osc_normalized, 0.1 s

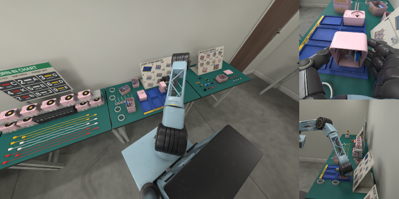R 580 -437 884, 8 88 -48, 99 -12 -5, 82, tips 0 -54 176, 30 52 178, 0 52 178, -30 52 178. Camera 1 160 1698, 49 -34 -80, -57 -82 0

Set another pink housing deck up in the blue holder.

[0.003, 0.006, 0.001, -0.074, 0.014, -0.007, -0.30, 0.000, -0.019, 0.000, 0.000, 0.016, 0.000, 0.000, 0.016, 0.000, 0.000, 0.016, 0.000]
